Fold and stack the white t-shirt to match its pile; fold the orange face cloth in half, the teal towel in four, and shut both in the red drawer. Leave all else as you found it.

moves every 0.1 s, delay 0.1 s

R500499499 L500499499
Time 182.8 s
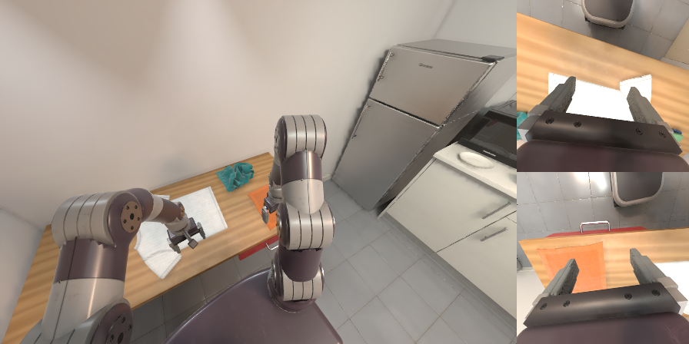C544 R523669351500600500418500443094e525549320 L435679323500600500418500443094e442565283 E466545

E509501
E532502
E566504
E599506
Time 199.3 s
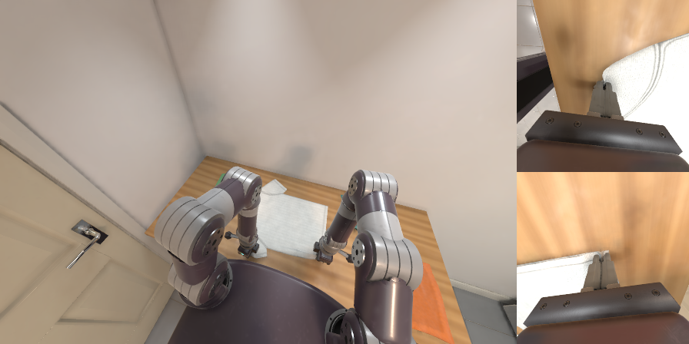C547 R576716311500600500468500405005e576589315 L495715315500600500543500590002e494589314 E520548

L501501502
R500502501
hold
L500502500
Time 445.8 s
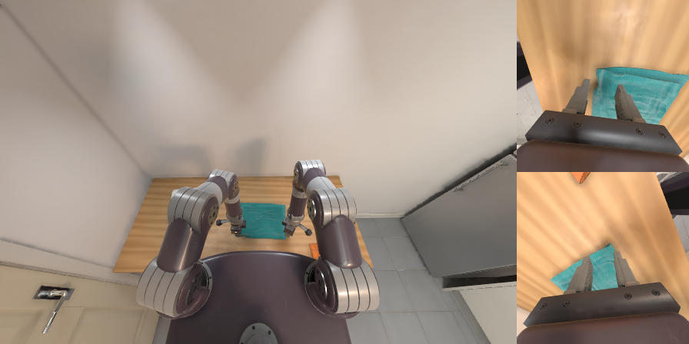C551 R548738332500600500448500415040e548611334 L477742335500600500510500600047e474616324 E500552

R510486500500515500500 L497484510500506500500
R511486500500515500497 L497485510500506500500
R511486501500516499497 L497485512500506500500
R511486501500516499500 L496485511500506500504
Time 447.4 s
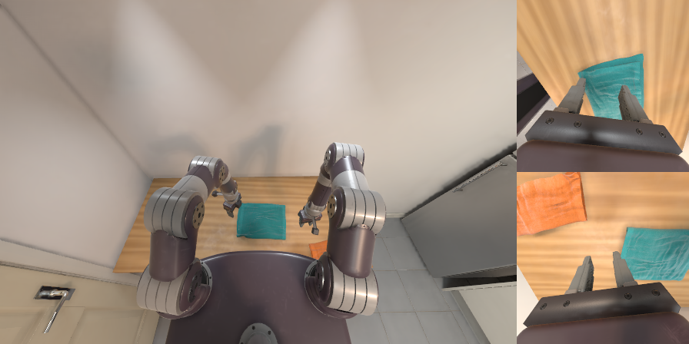C551 R566716335500600500401500487037e566589330 L472718354500600500544500590061e467598324 E500552

R510486500500515500500 L497485511501507500500
R510486500500515500500 L497485510500506500500
R510486501500516500500 L497485510500506500500
R511486500500516500500e508489491 L496484511500506500504
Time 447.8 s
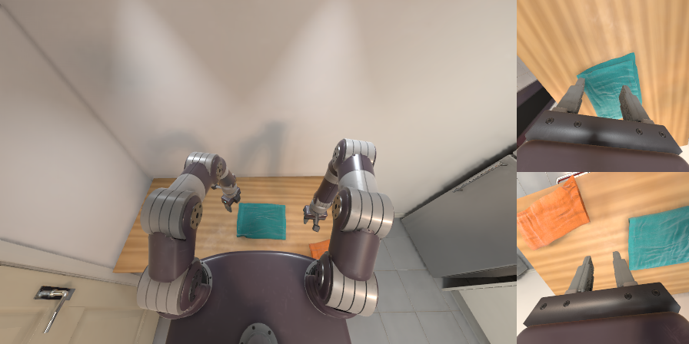C551 R571711336500600500400500510037e569583327 L470712358500600500552500585064e466594324 E500552

R511486500500515500500e507489490 L496484511500506500500
R510486499500515500500e507489491 L497485510500506500500
R510486500500516500500e506489493 L497485510500506500500
R510486501500516500500e505490494 L496485510500506500503
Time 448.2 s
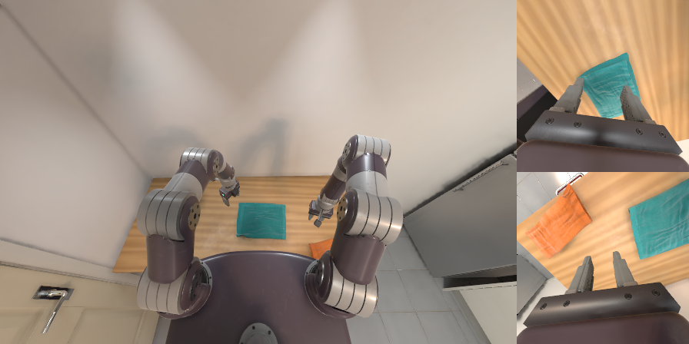C551 R576704336500600500405500532037e572577323 L469705363500600500560500580068e465590324 E500552

R510486500499516500500e505490493 L496484511500506500500
R510486500500515500500 L497485511500507500500
R511486500500515500500 L497485510500507500500
R511486501500516499497 L496485511501506500504
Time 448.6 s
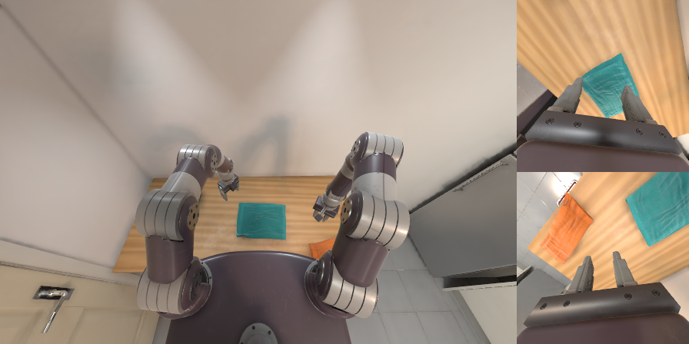C551 R580698337500600500415499553037e575572320 L468699368500600500567500574071e464587324 E500552

R510486500500516499500 L496485510500506500500
R510486500500515500500 L496485510500506500500
R508488500500512500500 L497488508500505500500
R506491500500509500500 L498491506500504500500
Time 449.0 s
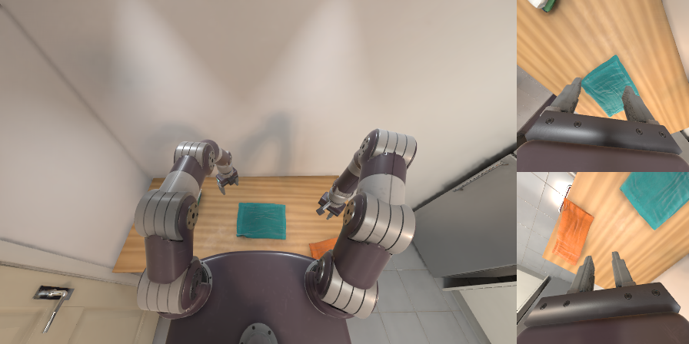C551 R585692337500600500431500572034e577568317 L466692373500600500574500567075e463585324 E500552

R503495500500505500500 L499494503
hold
L499499499
hold
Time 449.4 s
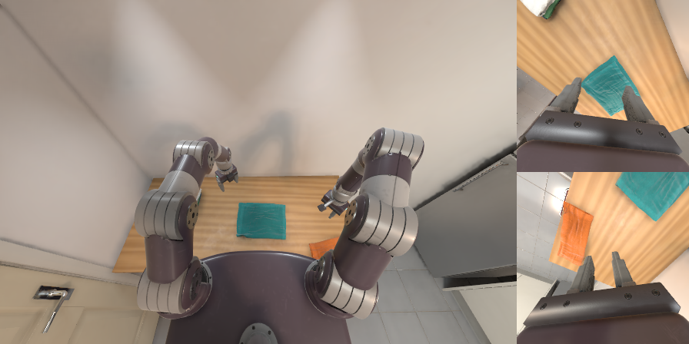C551 R586691338500600500434500575034e577568316 L466691374500600500575500566075e463585325 E500552

hold
B499503494
B499509483
B498515470
R497498498 B497521459
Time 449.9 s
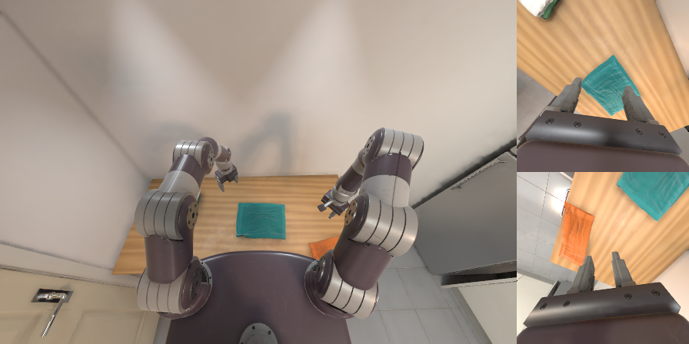C551 R586691338500600500434500575034e576568316 L465691374500600500575500566075e461585324 E500552

B496526448
B496531439
B496535431
B496538426
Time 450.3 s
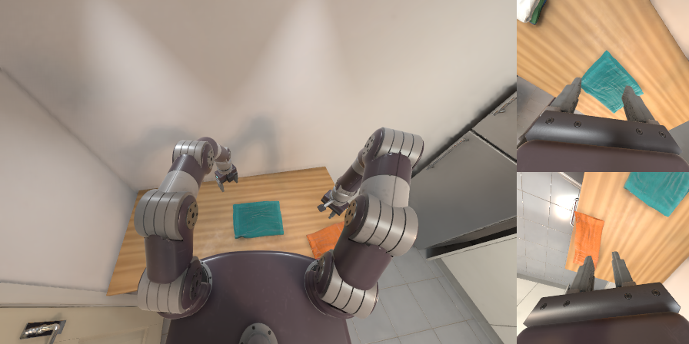C551 R586691338500600500434500575034e576568314 L465691374500600500575500566075e462585326 E500552

B496539422
B496539421
B496540421
B496539424
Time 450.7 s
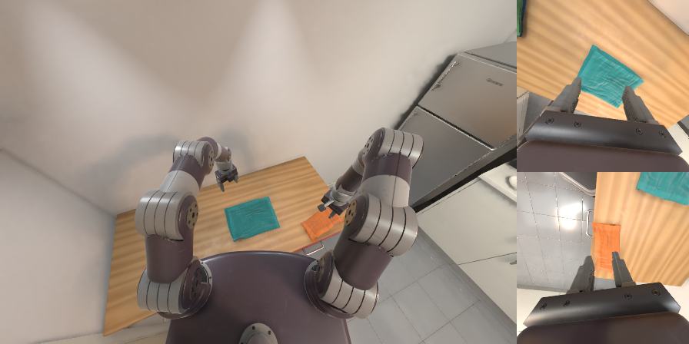C551 R586691338500600500434500575034e577568314 L466691374500600500575500566075e463585326 E500552

B496536429
B496532435
B497528443
B497524453
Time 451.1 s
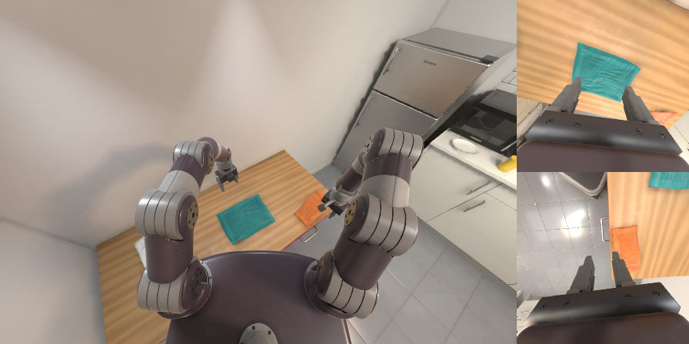C551 R586691338500600500434500575034e578568315 L466691375500600500575500566075e463585326 E500552

B497518465
B498512476
B499505489
hold
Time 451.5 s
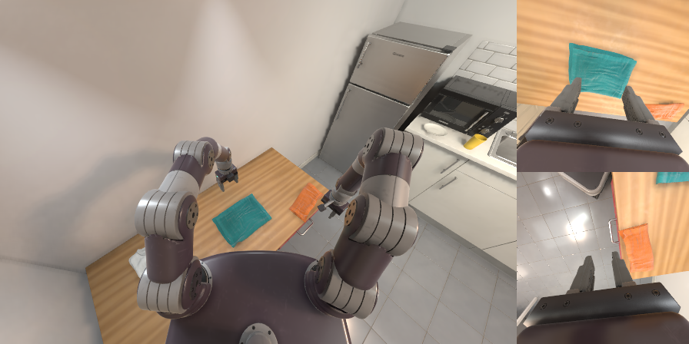C551 R586691338500600500434500575034e578568316 L466691375500600500575500566075e463585325 E500552

hold
hold
hold
hold
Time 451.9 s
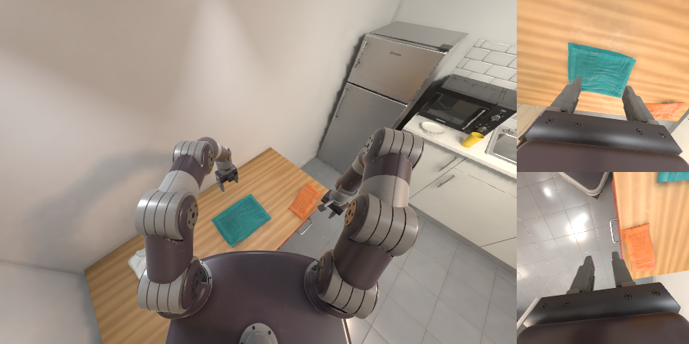C551 R586691338500600500434500575034e576568316 L465691374500600500575500566075e462585324 E500552

hold
R499501499 L499501499
R500506499e500508501 L500506499e500508501
R500512499e500514500 L500512499e500515500
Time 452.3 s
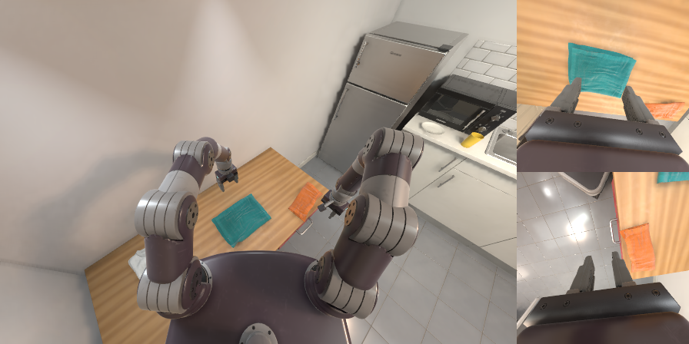C551 R586691338500600500434500575034e577569317 L466691374500600500575500566075e463586325 E500552

R500518499e500519500 L500518499e500520500
R499522499e500523502 L499522499e500523501
R499525499e501526503 L499526498e500525502
R499524499e500525502 L499525499e500525502
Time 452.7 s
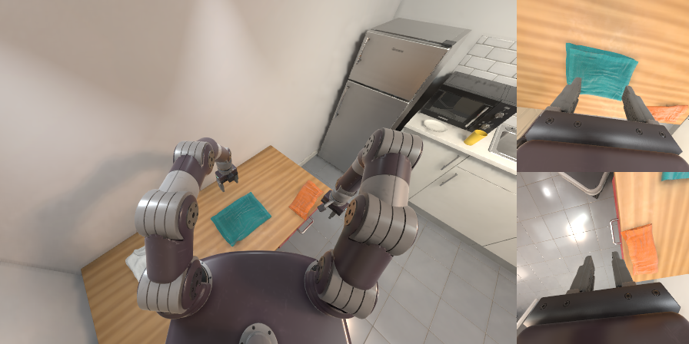C551 R586692338500600500434500575034e577570317 L466692374500600500575500566075e463587325 E500552

R499522499e500523501 L500522499e500523501
R500520499e500522500 L500520499e500522500
R500520499e500522500 L499520499e500522500
R499520498e500522500 L499520499e500523500
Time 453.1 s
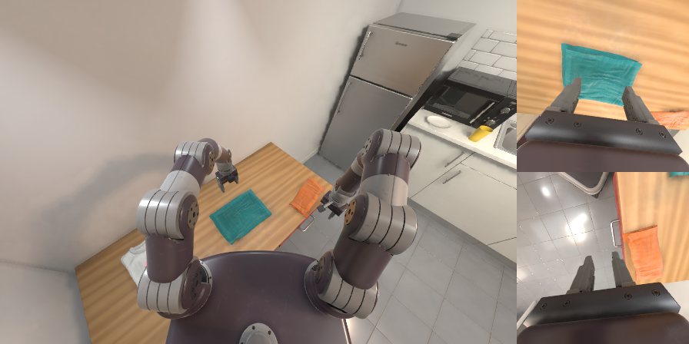C551 R586693338500600500434500575034e577570317 L466693374500600500575500566075e463587325 E500552

R499521499e500522501 L499521499e500523500
R499521499e500522501 L500521499e500523501
R500519499e500521500 L500520499e500521501
R500518499e500520500 L499519499e500520500
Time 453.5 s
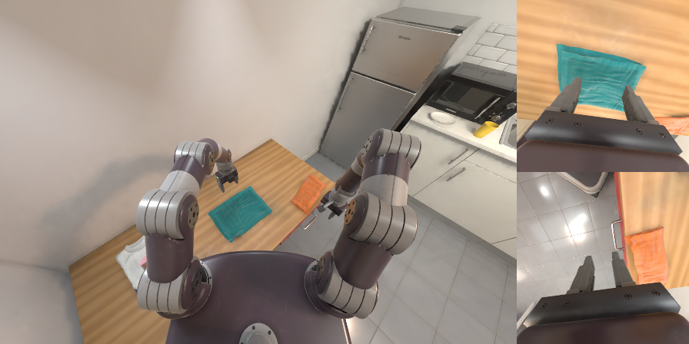C551 R586693338500600500434500575034e577570317 L466693374500600500575500566075e463587325 E500552

R499519499e500520500 L499519498e500521500
R499520499e500522501 L499520499e500522500
R499520499e500521500 L500520499e500522501
R500520499e500521500 L500519499e500521501
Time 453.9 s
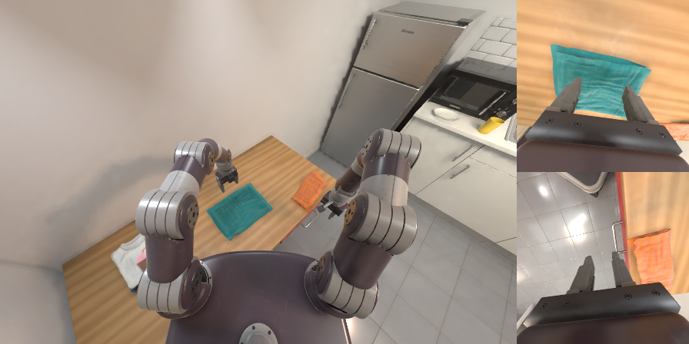C551 R586693338500600500434500575034e577570317 L466693374500600500575500566075e463587325 E500552

R500519499e500521500 L500519499e500521500
R500517499e499519499 L499517499e500520500
R499513499e498516497 L499513499e500517499
R499507499 L499507499e500511499
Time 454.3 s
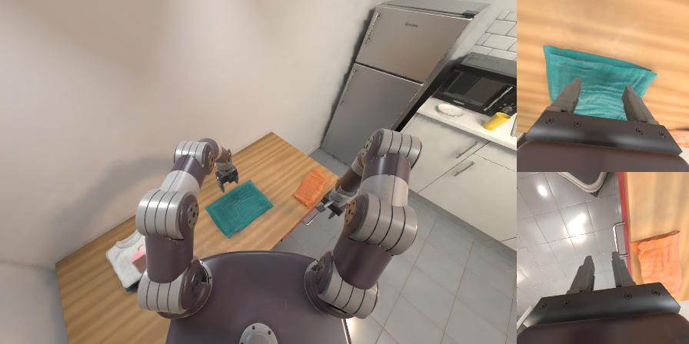C551 R586692338500600500434500575034e577568316 L466691374500600500575500566075e463585325 E500552

hold
hold
hold
hold
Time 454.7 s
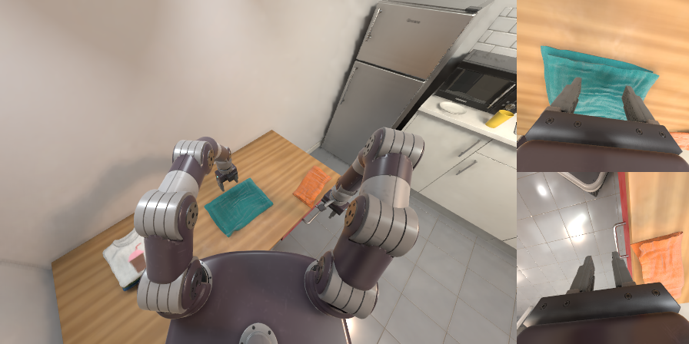C551 R586691338500600500434500575034e577568316 L466690374500600500575500566075e463585325 E500552

hold
R500506501502500502500
R501513503504500503500
R502519505506500505500 L500500499
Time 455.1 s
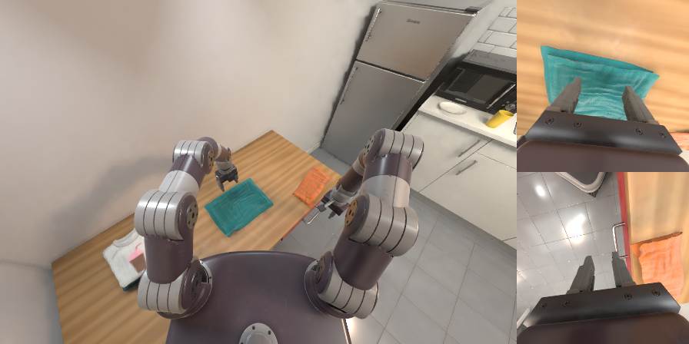C551 R586693339498600503434496575034e579570317 L466691374500600500575500566075e463585325 E500552

R503523506507499506500
R503525507508499507500
R502525507509500507500
R502524508510500507500
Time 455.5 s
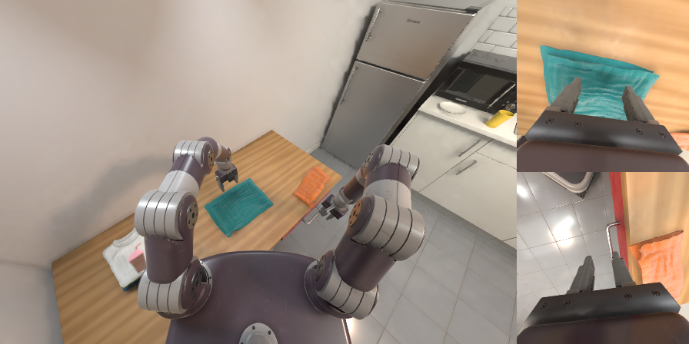C551 R587704342487598513435482574034e583582313 L466691374500600500575500566075e463585325 E500552

R502524508509499507500
R502525508509499507500
R502525508509500507500
R502525508509500507500
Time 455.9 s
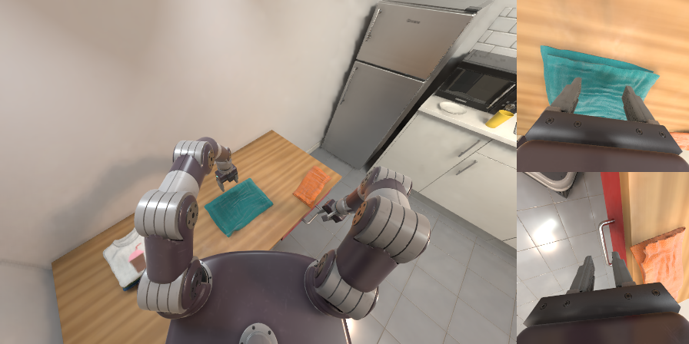C551 R588715346477594525437466570034e586597309 L466691374500600500575500566075e463585325 E500552

R502524507508500507500
R502520506507500506500
R501514504506500504500
R500507502
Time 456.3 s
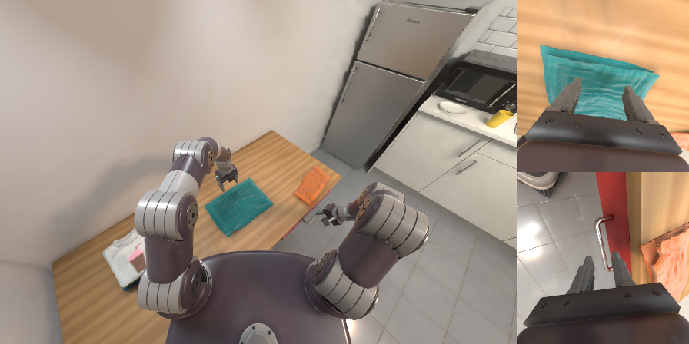C551 R589724349469588534440453565034e590609307 L466691374500600500575500566075e462585325 E500552

hold
hold
R498503501501500501497
R497507502502500502495
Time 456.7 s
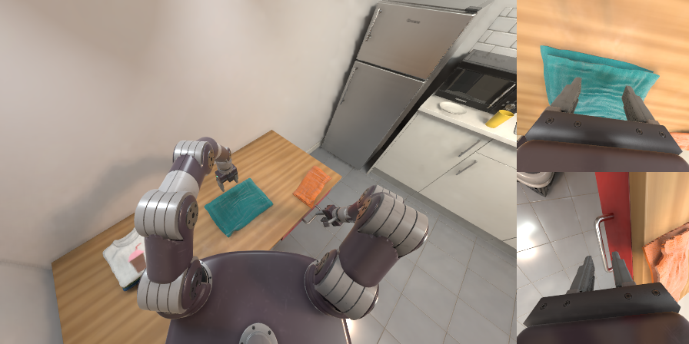C551 R589725349468588535441453565031e590611307 L466691374500600500575500566075e463585325 E500552

R496511504503500503500
R495514505504500503500
R494516506504500503500
R493515506503500502500
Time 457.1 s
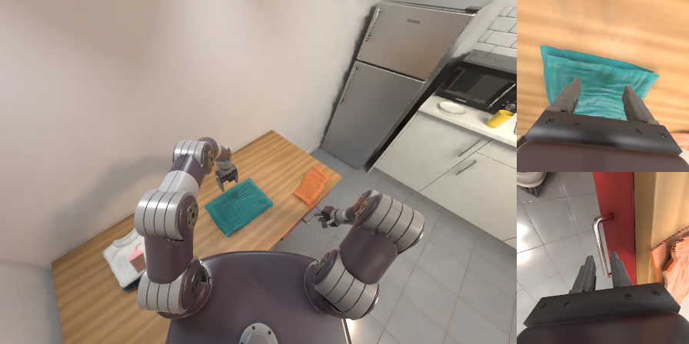C551 R587732352464584539443446562029e590619307 L466691374500600500575500566075e462585325 E500552

R493515506502500501500
R493514506
R494512505
R495508504
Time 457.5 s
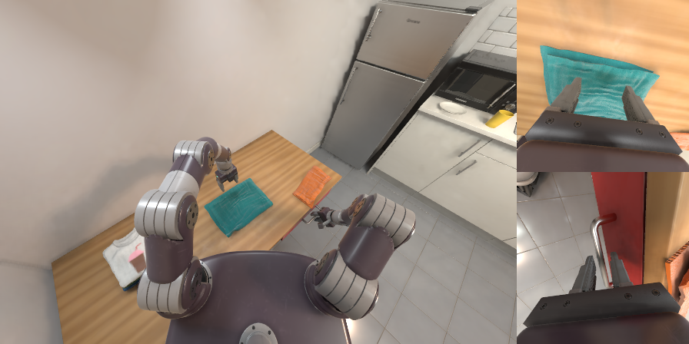C551 R585738354463584540443445562029e589626308 L466691374500600500575500566075e463585325 E500552

R497504502
hold
hold
R500498499500500500471
hold
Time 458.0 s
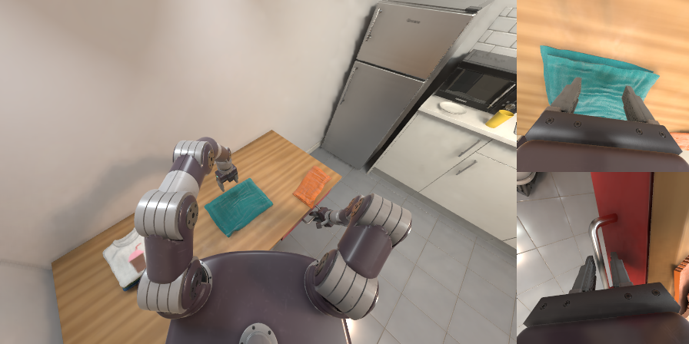C551 R584739355463584540443445562029e589627308 L466691374500600500575500566075e463585325 E500552

hold
hold
hold
hold
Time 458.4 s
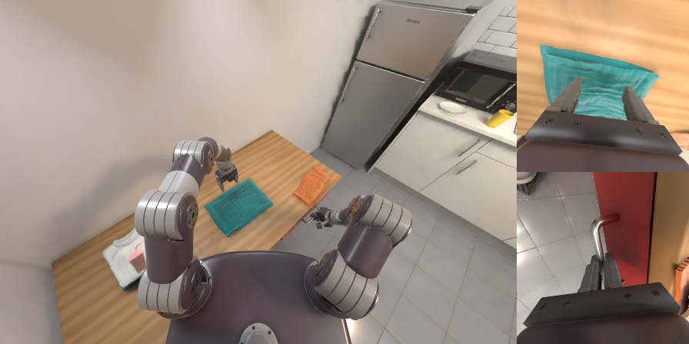C551 R584739355463584540442446561012e588627308 L465691374500600500575500566075e462585325 E500552

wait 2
R500498498
R503498494
R508498489
R512498484
R516498480
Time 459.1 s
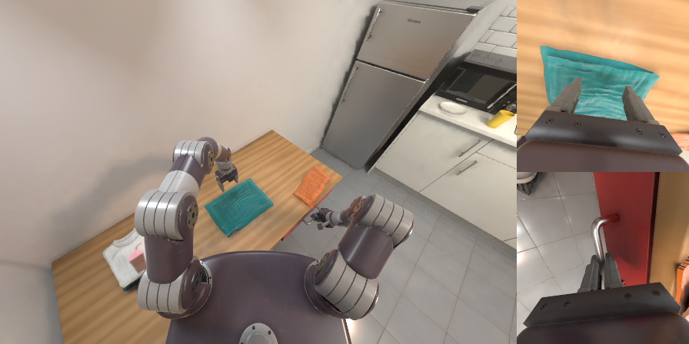C552 R587739351463584540442445561012e591627305 L466691374500600500575500566075e463585324 E500552

R516498479
R514498481
R512498483500501500500
R512498483
